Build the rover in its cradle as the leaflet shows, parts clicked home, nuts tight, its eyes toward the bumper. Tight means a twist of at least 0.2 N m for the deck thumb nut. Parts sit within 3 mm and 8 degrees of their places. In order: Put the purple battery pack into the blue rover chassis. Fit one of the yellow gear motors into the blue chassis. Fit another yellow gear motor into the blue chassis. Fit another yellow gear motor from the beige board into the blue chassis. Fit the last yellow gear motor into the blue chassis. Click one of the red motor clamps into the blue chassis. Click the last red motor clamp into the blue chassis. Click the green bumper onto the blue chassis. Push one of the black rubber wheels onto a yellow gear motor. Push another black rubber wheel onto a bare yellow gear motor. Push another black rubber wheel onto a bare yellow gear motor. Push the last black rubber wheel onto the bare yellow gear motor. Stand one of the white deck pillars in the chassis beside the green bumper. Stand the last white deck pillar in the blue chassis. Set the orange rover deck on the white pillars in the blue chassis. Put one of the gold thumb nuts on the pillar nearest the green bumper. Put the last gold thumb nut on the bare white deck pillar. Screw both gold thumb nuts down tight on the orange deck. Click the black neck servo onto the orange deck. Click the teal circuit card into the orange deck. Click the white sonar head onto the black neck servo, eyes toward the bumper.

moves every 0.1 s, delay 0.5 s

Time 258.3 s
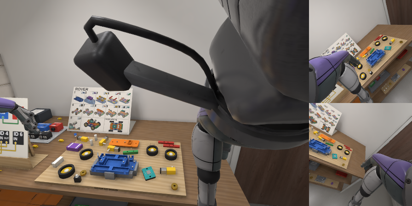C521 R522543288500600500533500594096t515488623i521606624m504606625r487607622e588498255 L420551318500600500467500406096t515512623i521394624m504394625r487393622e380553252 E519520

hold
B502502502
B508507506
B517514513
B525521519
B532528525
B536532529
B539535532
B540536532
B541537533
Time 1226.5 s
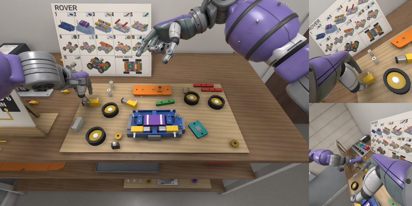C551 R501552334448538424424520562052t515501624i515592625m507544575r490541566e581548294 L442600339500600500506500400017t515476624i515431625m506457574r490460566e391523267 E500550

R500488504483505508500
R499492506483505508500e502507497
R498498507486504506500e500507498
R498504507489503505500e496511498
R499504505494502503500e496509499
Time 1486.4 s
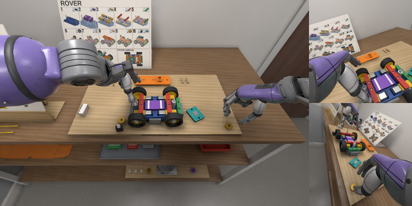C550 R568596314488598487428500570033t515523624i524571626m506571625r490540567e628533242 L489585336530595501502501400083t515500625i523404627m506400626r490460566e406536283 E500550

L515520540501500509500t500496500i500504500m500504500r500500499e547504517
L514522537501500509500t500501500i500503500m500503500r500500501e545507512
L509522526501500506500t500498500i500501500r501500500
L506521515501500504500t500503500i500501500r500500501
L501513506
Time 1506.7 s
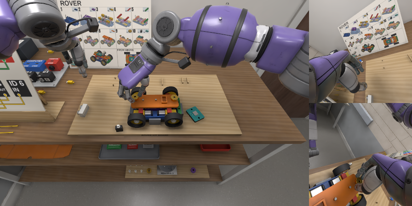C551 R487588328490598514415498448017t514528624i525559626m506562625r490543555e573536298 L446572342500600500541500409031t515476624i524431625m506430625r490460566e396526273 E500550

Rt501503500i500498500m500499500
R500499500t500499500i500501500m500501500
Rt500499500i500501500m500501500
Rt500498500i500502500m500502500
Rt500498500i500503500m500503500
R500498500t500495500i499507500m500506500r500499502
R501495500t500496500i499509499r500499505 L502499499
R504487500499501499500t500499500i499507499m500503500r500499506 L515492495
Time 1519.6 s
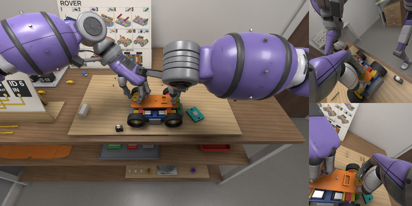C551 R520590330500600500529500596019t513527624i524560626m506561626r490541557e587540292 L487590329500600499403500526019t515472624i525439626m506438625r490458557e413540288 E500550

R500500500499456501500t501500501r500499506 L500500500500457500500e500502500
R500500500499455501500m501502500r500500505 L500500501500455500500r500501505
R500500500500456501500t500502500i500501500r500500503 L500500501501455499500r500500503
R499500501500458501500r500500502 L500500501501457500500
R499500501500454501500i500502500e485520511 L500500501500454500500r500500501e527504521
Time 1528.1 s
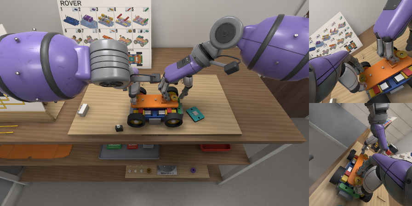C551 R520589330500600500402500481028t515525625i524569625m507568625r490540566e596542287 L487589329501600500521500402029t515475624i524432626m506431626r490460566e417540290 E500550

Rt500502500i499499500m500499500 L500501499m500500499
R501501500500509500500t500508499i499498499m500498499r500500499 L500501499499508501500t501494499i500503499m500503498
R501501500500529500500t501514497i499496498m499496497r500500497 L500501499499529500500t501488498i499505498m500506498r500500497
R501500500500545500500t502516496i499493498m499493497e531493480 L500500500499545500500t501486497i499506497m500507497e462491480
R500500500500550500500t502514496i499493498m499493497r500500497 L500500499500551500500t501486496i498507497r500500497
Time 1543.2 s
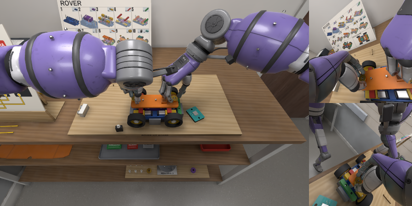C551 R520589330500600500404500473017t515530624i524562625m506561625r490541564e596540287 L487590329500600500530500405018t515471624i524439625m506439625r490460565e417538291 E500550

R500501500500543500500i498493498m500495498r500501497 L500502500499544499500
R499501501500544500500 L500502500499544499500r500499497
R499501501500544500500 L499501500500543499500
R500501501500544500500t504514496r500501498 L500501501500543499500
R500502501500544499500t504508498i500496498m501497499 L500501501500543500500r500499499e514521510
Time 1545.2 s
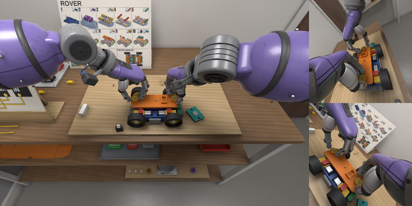C550 R520589330501600500448501586032t515522624i523569625m506569625r490541566e603537282 L487589329499600499416499446027t515475624i524433625m507433625r490459559e402535280 E500550

R499500500500449500500 L499500501500449501500r500500501
R499501500500453501500t500505500i500496500m500495500 L499500500500453501500t500496500i500504500m500505500
R500502500500465501500 L500502500500465501500
R500502499500480500500i500496500m500495500 L500503499500480501500t500496500i500504500m500505500
R500501499500491499500t500504500i500496500m500495500 L500502499499491501500t500499500i500505500m500505500
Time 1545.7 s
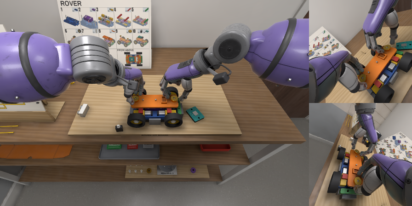C550 R520589330501600500403501523030t515524624i523569625m506569625r490541566e601537284 L487589329501600500480500402030t515476624i524431625m507431625r490460565e410539286 E500550

Rt500499500i500496500m500495500 Lt500502500m500505500
Ri500496500m500495500 Li500505500m500505500
Ri500495500m500500499 Li500505500m499500500
Rt500507499i500499500m500498499 Li500505500
Rt501514497i500498499m500496498r500500498 Lt500498500i500501500m500502499
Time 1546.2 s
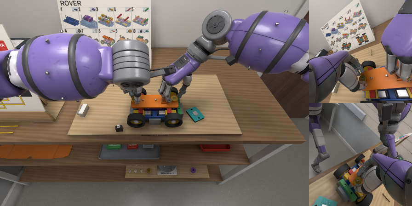C551 R520589330499600500407499463022t515528624i523565625m506564625r490541566e592541290 L487589329501600501539500408023t515473624i524434625m507435625r490460566e422542292 E500550

R501501501500504500500r500500497 L500500500500504500500t500493499i499503499m500505499r500500499
R500501501500522500500t501511497i499496498m500495498 L500501500500522500500t501489498i498505498m500507498r500500497e482493492
R500501500500542500500t500512497i499494498m500493498r500500497 L500501500500541500500
R500500499500549500500t501513497i498493498r500500497 L500500499500549500500r500500497
R500500500500548501500t502514496i499492498m500493497e524487482 L500500499500549500500t500489497m500506497r500500497e465493477
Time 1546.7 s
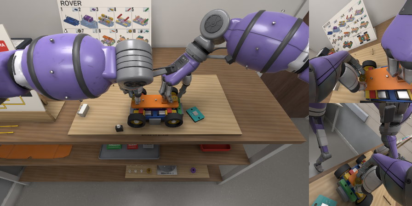C550 R520590330500600500408500461019t515528625i524562626m506561625r490541566e591541290 L487590329500600500541500409021t515475624i524440626m506438626r490460566e423542293 E500550

R499501500500546501500r500501497 L500501500500546500500t499488497i499507498m500507497
R500501500500546500500e511494491 L500501500500545499500r500500497
R500502500500543500500i498494498r500501497 L499501500499544499500r500500497e485488488
R500502500501544500500 L499501500499544499500t499488497
R499501500501544500500t504512497m499494498r500501498 L499501500500543499500m499508497r500499498
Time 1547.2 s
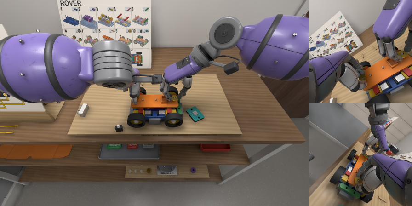C550 R520589330501600500401501515016t514530624i524561625m506561625r490541561e602537283 L487589329500600500487500401018t517472624i523440626m506440626r490460563e409539285 E500550

R499501501500544500500 L499501500500543499500
R500501501500544500500t504510497i499495498 L499501501500544500500
R500502501500547500500t504507499i500498500m500497499r500500501 L499501501499547500500t498488497r500499499
R500502501500550500500r500499502e462507524 L499501501499550500500
R499502500500547499500t502504499i500499500m500499499 L499501500499547499500t499492498i499505498m500505498
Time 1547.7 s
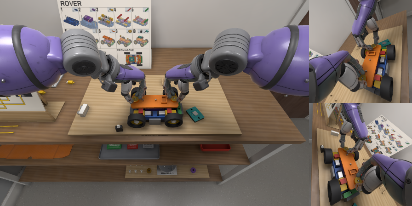C550 R520590330501600500443501582015t514530624i524561625m507561625r490542557e603537282 L487590329499600500420499440017t516472624i523440626m507440625r490460558e402535280 E500550

R499501500500523499500t500502500i500500499m500499500r500500499 L499499501499523499500t500498499i500502499m500502499
R499500501500493499500t500500499m500501500 L499498501500493500500t500501500i500499500m500499500r500501501
R500499500500467499500t500499500i500502500m500501500e526493486 L499498501500467501500t500501500i500499500m500499500
R499500500500453499500t500499499i500503500m500503500 L499499501500453501500t500502500i500498500m500498500
R500500500500450500500t500498500i500504500m500503500 L500500501500451500500t500503500i500497500m500498500
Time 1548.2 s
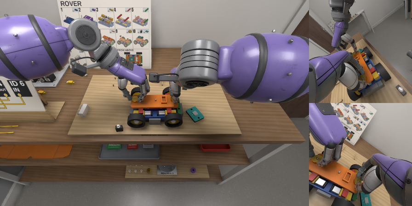C550 R520589330499600500522501598014t515530624i524560625m506559625r490542558e588540292 L487589329500600500402500519017t516471624i524440626m506440626r490458557e412540288 E500550

R500500500500454501500t500494500i500506500m500508500r500500502e529493479 L500500500500455499500t500506500i499493499m500492499r500500502
R501500500500455501500i500506501r500499505 L500500500500456499500t500503500i499492499r500501505
R500500500500455500500t500497500r500498506e514488489 L500500500500455500500t499501501i500495500m500495500r500501506
R501500500500455500500r500498506 L500500500500455500500t499499500r500500505
R501499501500456501500i500501500r500499505 L500499501501455500500i501501500r500500504
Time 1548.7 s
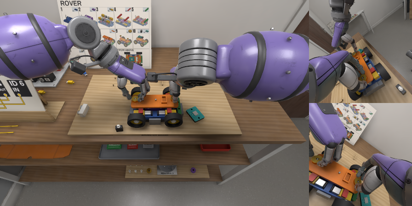C550 R520589330501600500487500599018t515528624i524562624m506562625r490542556e598539286 L487589329499600500401499483021t516473624i524437626m506437626r490459558e404537282 E500550

R500500501499455501500 L500500501501455500500
R499499501500455501500e487514510 L501500501501454500500
R499500500500449501500e478523515 L500500500500449500500
R500501499500449501500t500503500i500498500m500497500 L500500500500448501500t500497500i500502500m500504499
R500502499499458501500t500504500i500496500m500496500 L500502500500458501500t500496500i500504500m500506499
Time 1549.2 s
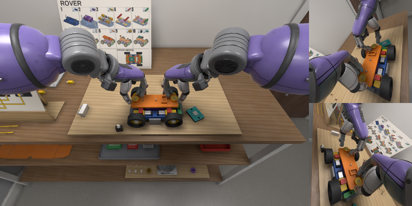C550 R520589330502600500419501559029t515524624i524568625m506569625r490540563e605535281 L487589329500600499443499418031t515476624i524430625m506430626r490460564e404535281 E500550

R500502500500473500500m500496500 L500503500500473501500
R499502500500487499500t500503500i500496500m500496500 L499502499500488501500t500496500i500504500m500504500
Rt500503500i500496500m501496500 L500501499500496501500t500501500i500504500m500504500
R500500500t500498500i500496500m501496500 Li500504500
Ri500496500m500496500 Li500504500m500504500
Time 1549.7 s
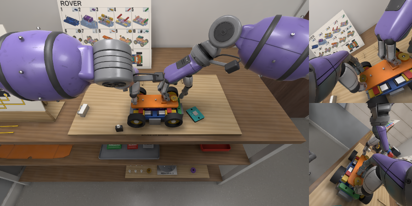C551 R520589330499600500403499478028t515525624i524568625m506568625r490540566e594542288 L487589329501600500526500403028t515475624i524432625m506432625r490460566e419540292 E500550

Ri500501500m500495500 Li500504500m500499500
Rt501505499i500498499m500499499 Li500504500
R501501500500514500500t501511498i499496499m500497498r500501498 L500501500499514500500t500495499i499501499m500501499
R501501501500535500500t501516497i499493498m499495497r500500497e526496483 L500501500499535500500t501491499i499503499m500504499r500500497e470492486
R501500500500548500500t501512497i499494498 L500500499500548500500
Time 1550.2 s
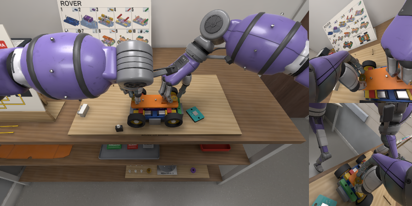C551 R520590330500600500408500461020t515527624i524562625m507562625r490540566e591543290 L487590329500600500542500409021t515474624i524438625m506439625r490460566e423541293 E500550

R500500500500550500500t502511497i499493498m499493497r500500497 L500499499500550500500t500491498i499504499m500504499r500500497
R500501500500548500500t502509498i499494498m500494498r500500497 L500500500500548500500t499490497i499506498m500506498r500500497e468493478
R500501500500548501500t502503499i499497499m500498499 L500500501500548499500t499490497i499507497m500507497r500500497
R500502499500546501500r500501498 L499500500500547499500t499489497e483489486
R500502499500545501500e499504500 L499500500500546499500r500500497
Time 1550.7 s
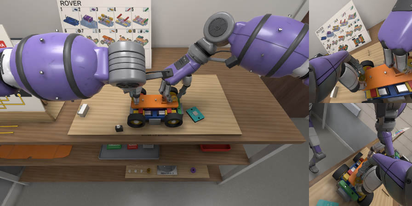C551 R520590330501600500400501492016t514530624i524562625m506561625r490540563e599541285 L487590329500600499511499401018t516472624i524439625m506439625r490460564e413538288 E500550

R500501500501544500500 L500500500500544499500
R499501500501544500500t503504500r500500501 L500500500500543499500r500499497
R499501500500544500500m500499500 L500500501500543499500
R499501500500545500500t503505499 L499500501499544499500
R499501500500548500500e464507523 L499500500499547500500t499489497i498505499r500499499
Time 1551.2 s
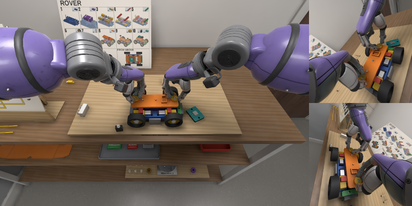C550 R520589330500600499428501569016t514530623i524561625m506560624r490541560e604539281 L487590329499600500432499427016t516471624i524440625m506439625r490460560e402534280 E500550

R499501500500549499500 L500500500500550500500t499491497i499505499m500506498
R499500500500530499500t501502500i500499500 L500499500500531499500t499496499i500502499m500503499
R499499500500503499500t500499500i500501500m500501500 L500498501500502499500t500501500i501500499m500499500r500501501
R499499500500477500500t500498500i500502500m500501500 L500498501500476501500t500501500i500499500m500498500
R499499500500461500500t500498500i500503500m500502500e531492483 L500499501500461501500t500502500i500498500m500497500
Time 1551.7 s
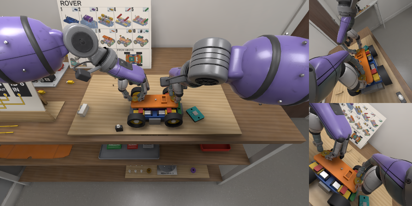C550 R520589330500600500499500600016t514529624i524561625m506560624r490541560e593543289 L487590329500600500400500496016t516471624i524440625m506439625r490459557e408537285 E500550

R500500500501456500500t500497500i500503500m500503500 L500500500501456500500t500503500i500497500m500497500
R500500500501454500500t500496500i500505500m500506500 L500500500501455500500t500505500i500495500m500496500
R500500500500456501500t501497500i500505500m500506500r500499503e526492481 L500500500500456499500t500503500i500495500m500496500
R501499500500457501500m500505501r500499504 L500500500500457499500i500495500m500495500r500500504e493497494
R500500500500463501500t501505501i500497501m501497501r500499505 L500501500500463499500t499495501i499502501m500504501r500501509
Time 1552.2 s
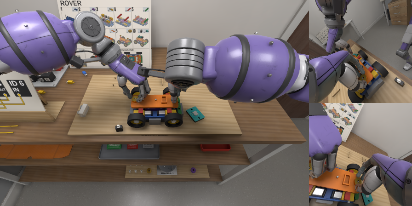C550 R520589330500600499513501599018t514528624i523562625m506561624r490541560e593543289 L487589329500600500400500510018t516471624i524439625m506438625r490459557e408538285 E500550

R500502500500471501500t501505501i500497501m501496501 L500503501501471500500i499502501m500504501
R500503501500481501500i500496500m500495500 L500503501501481500500m500505500r500500505
Rt500506500i500494500m500494500 L500502500500491500500t500499500i500505500m500506500
Rt500501500m500494500 Li500505500m500506500
Ri500495500m500499500 Li500506500m500501500
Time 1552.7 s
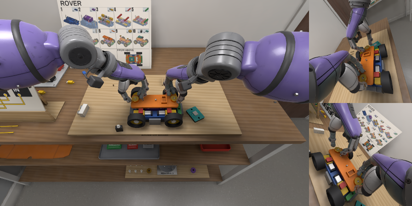C550 R520589330501600500444501583028t514524624i524568625m506567625r490540563e603540281 L487589329500600500419499442028t516476624i524433625m506433625r490459558e402534280 E500550

Rt500507498i500499499m500498498 Lt500497500i500502500m500502499
R500501500500502500500t500515496i499497498m500496497r500500498 L500501500500502500500t501489498i499503499m500505498r500500499
R500501500500506500500t501521493i499493497m499492496r500500497 L500501500500506500500t501484496i499506498m500508497r500500497
R500501500500516500500t502523493i498491497m499490496 L500501499499516500500t501483495i499507497m500509496
R500501500500530500500t502522493r500500497e494512503 L500501499499530500500r500500497e498493499
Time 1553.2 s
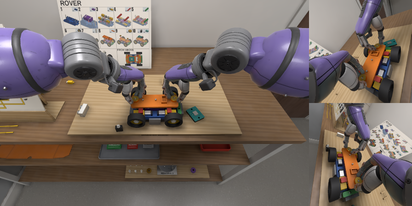C550 R520590330500600500422500563019t515527625i524561626m506561626r490540566e605539280 L487590329500600500439500421020t515473625i524438626m506439627r490460566e403536280 E500550

R499501501500540500500i498490497r500500497 L500501500500540500500r500500497
R500501501500544500500 L500501500500543500500t501484495r500500497
R500501501500545500500r500501497 L500500500500545500500t500482494i498509497m499509496r500500497
R500501501500549500500e466504523 L500500500500549499500t499480494i498510497m499510496r500500497
R500501501500552499500 L500501499500553499500t498482494i498510497
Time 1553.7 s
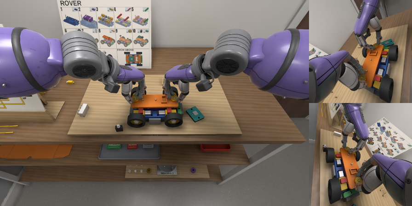C550 R520590330500600500434500575016t515530624i524561625m506561625r490540563e604541281 L487590329500600499427499432017t515471625i524439625m506440626r490460563e402534280 E500550

R500500501501542499500t503512497i499495498m500495498e464503520 L500499499500542499500t498490497i499506498m500505498r500500499
R500499500501516499500t501501500i499500500m500499500r500499501 L500497499500516500500t500499500i500501500m501500500r500500501
R501496500500492499500t502499500i500502500m500501500 L500496499500486501500t500501500i500500499m501498500r500500502
R501491500500482500500t502499500i500503501m500501500 L500496500500464501500t500502500i500499500m501498500
R500490500500476500500t501499500i500503500m500502500 L499498500500454501500t501502500i500498500m500498500
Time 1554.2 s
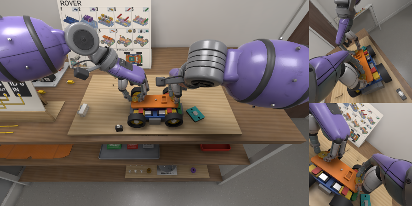C550 R520590330499600499508501600015t513530624i524560625m506561625r490541559e590546290 L487590329500600500400500505016t518470625i524438626m505440626r490460559e410538286 E500550

R499495500500467500500t501496500i500506500m500506500r500500502e527491485 L499499500501453500500t501502500i500497500m500497500
R500499500500459500500t502504500i500497500m501497500r500500507e530491481 L500499500501454499500t500503500i500495500m500493500r500500502
R501500500500456500500t502507500m501495500 L501499500501456499500t498502500m500494499r500500504e489495491
R500500500500456501500t501507500i500495500m500495500 L501500500501457500500t498501500r500500504
R500500500500455501500t500506500i500494500m500494500 L500499501501456500500m500499500r500500503
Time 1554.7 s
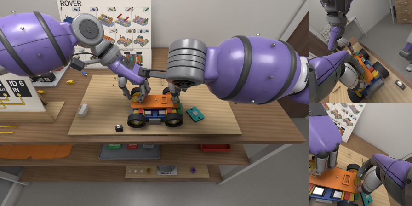C550 R520588330500600500517500599018t513528624i524562625m506562625r490540560e591544290 L487589329500600499400500499020t517473625i524437625m506438626r490460560e406537284 E500550

R500500500500454501500t500505500i500494500m500495500e510491492 L501499501501455500500r500500502
R500500500499454501500t500505500m500495500 L501499500501456500500
R500499501499454501500t500505500i500494500m500494500 L500500500501455500500r500500501
R500500501500457501500t500505500i500495500 L500500500501455500500
R499501500500471501500i500497500m500499500 L500500500500452500500e539504524
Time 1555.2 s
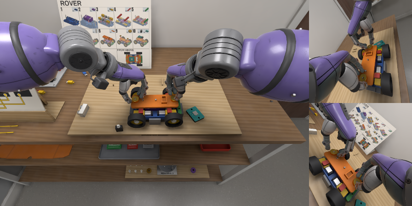C550 R520587330501600500453501588012t515533625i524560626m507560625r490540566e602541282 L487589329499600499426499433029t516475625i524432626m506431625r490460564e402535280 E500550

R500504500t501507498i499495498m499496498r500500499 L500500500500453501500
R500507500t501513495i498493497m499493496r500500497 L500499499500469501500
R500509500t502520492i497490496m499490495 L501500499500488501500
R499510499t502518493r500500497 L500501500
R499512500t502519492m499492496r500500497 L500503500
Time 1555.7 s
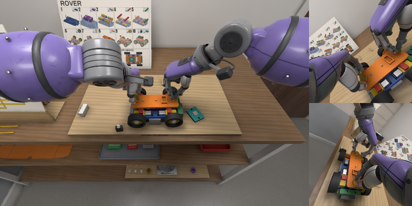C551 R520587330500600500402500520000t515540625i524552626m507552626r490540566e602540283 L487589329501600500506500400029t516475625i524431626m506431626r490460566e415539290 E500550

R499513500t502517493
Ri498493497m500494497r500500497
Rt502518493i498492497m500494497r500501497 L499501502
Rt502517493
Rt502516494i498493497m500495497r500501498
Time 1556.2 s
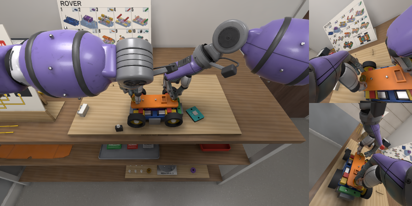C550 R520588330500600500401500516000t515543624i523549625m506549624r490540563e601541283 L487589329500600500542500409029t516475625i524431626m506431626r490460566e423540294 E500550

Rt501515494i498494497r500501498
hold
Rr500501499 L499501502
Rt502516494i498493497m499494497
Rt502517493 L499501502
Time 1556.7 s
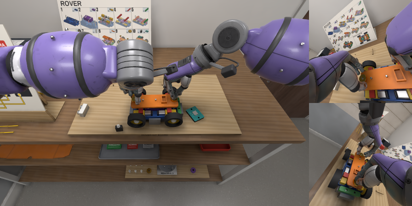C550 R520588330500600500401500516000t515543624i523549625m505548624r490541559e601541283 L487589329500600500542500409029t516475625i524431626m506431626r490460566e422540294 E500550

hold
hold
hold
Rt502518493
hold
hold
